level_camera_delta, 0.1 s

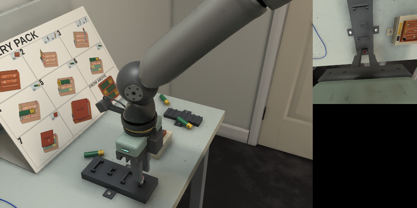R -34 526 508, 0 100 0, 44 0 90, 22. Camera 1387, 0 57 82, 100 0 0

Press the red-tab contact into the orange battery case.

R500508500
